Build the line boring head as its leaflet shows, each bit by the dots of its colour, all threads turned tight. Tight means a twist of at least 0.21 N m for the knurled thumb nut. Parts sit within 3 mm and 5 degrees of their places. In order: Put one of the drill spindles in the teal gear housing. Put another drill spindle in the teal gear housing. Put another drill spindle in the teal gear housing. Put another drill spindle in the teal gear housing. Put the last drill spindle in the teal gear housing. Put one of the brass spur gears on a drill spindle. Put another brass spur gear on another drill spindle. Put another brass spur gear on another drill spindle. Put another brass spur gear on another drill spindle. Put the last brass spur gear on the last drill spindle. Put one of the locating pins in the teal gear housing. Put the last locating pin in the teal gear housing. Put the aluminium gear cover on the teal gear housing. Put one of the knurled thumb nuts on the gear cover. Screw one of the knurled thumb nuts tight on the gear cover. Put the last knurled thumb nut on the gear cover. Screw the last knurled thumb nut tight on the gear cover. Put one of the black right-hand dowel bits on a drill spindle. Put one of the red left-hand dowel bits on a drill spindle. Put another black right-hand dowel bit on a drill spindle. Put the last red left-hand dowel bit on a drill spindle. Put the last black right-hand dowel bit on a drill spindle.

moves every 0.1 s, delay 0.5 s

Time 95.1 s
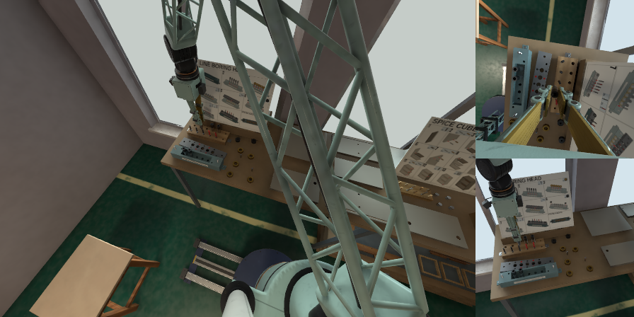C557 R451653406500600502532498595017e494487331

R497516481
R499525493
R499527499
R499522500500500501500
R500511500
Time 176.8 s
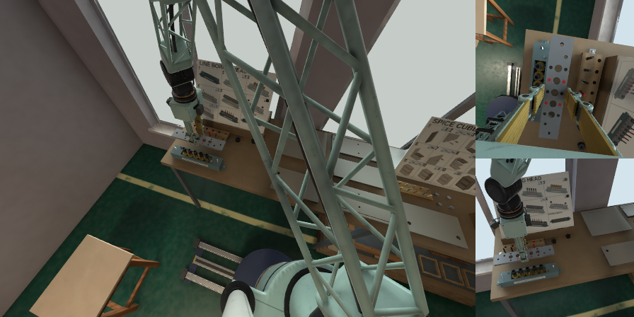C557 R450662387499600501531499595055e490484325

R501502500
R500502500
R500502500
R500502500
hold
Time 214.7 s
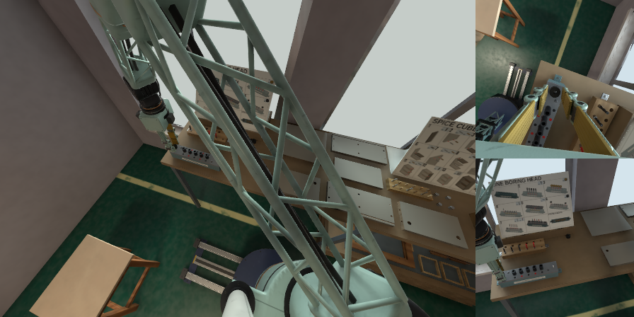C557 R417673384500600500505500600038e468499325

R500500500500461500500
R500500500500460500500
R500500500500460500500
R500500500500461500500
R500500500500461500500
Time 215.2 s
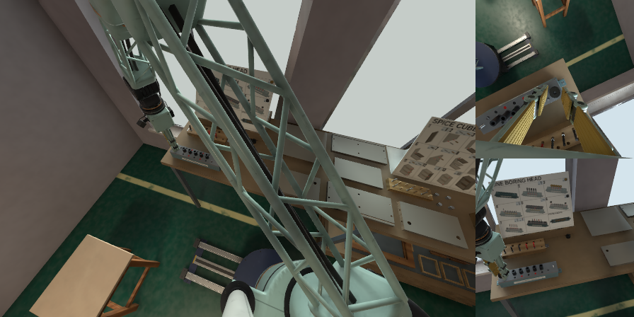C557 R417673384500600500434500576038e468499325

R500500500500460500500
R500500500500460500500
R500500500500466500500
R500500500500481500500
hold
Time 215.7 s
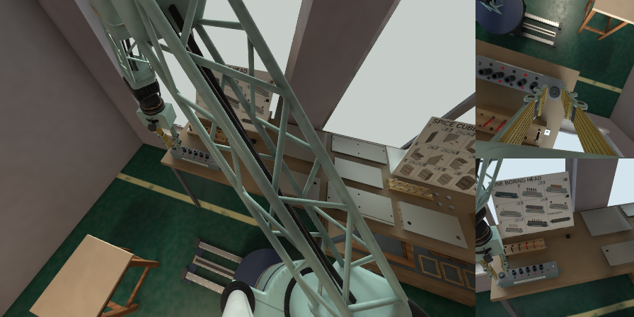C557 R417673384500600500400500509038e468499325

hold
R500500500500500500462
hold
hold
hold
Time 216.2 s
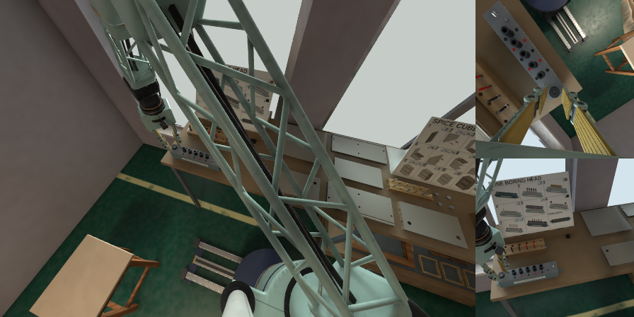C557 R417673384500600500411500455038e468499325

hold
hold
R500500500500505500500
R500500500500521500500
R500500500500534500500
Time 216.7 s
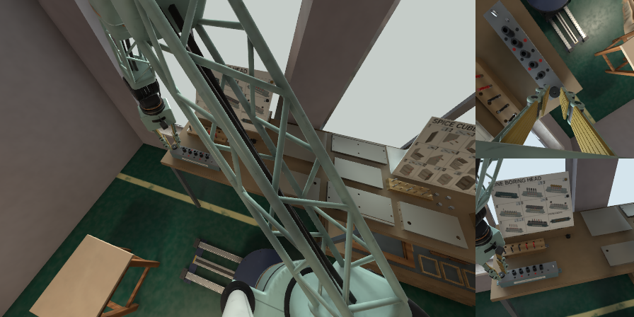C557 R417673384500600500411500455028e468499325

R500500500500539500500
R500500500500540500500
R500500500500540500500
R500500500500539500500
R500500500500539500500
R500500500500540500500
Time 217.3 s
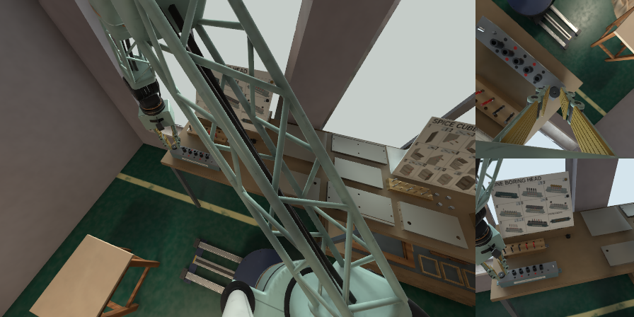C557 R417673384500600500402500482028e468499325

R500500500500540500500
R500500500500540500500
R500500500500539500500
R500500500500539500500
R500500500500540500500
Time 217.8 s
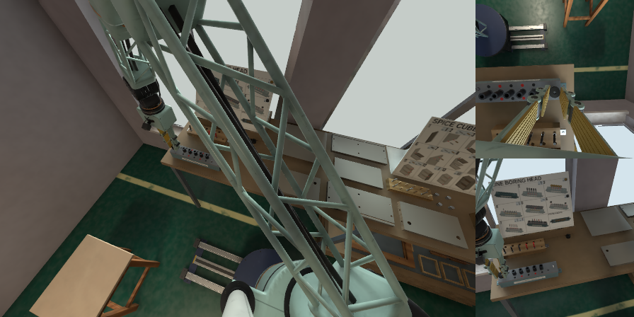C557 R417673384500600500417500555028e468499325

R500500500500540500500
R501500499500539500500
R501500499500539500500
R500500499500540500500
R500500499500540500500
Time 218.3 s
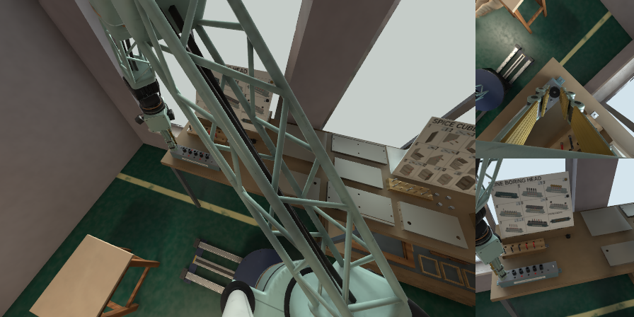C557 R417673384500600500478500597028e468500325

R500500499500540500500
R500500499500540500500
R500500499500540500500
R500500499500539500500
R500500499500539500500
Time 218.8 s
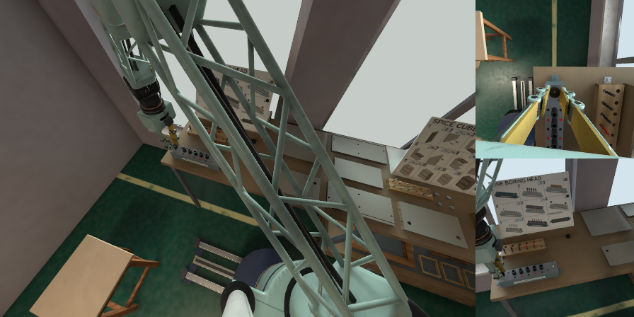C557 R417673384500600500551500586028e468500325

R500500499500539500500
R500500499500540500500
R500500499499540500500
R500500499499540500500
R500500499500539500500
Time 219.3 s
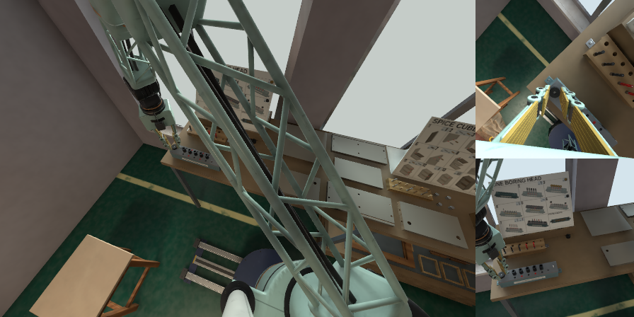C557 R417673384500600500596500527028e468499325

R500500499500539500500
R500500499500539500500
R500500499500540501500
R499499499500540501500
R500499499500540501500
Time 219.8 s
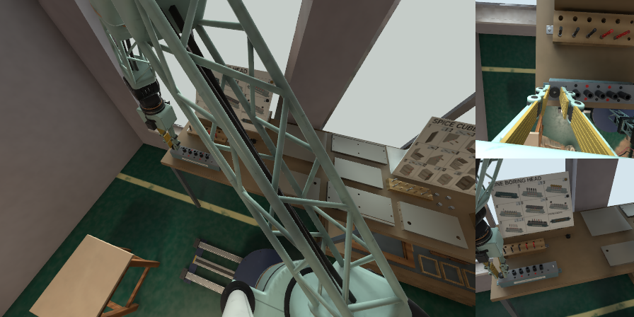C557 R417673384500600500588500453028e468500325

R500499499500540500500
R500499499500539500500
R499499499500539500500
R499499500500540500500
R499499500500532500500
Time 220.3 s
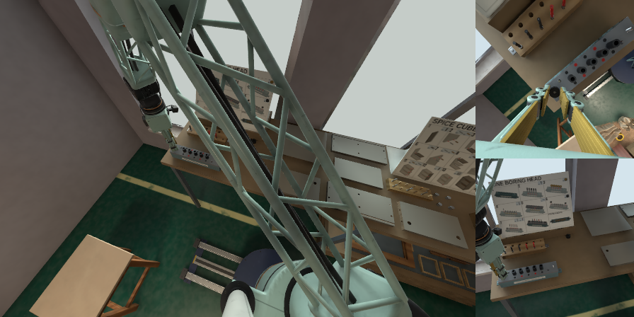C557 R417673384500600500531500405028e468499325

R500499500500516501500
hold
hold
hold
hold
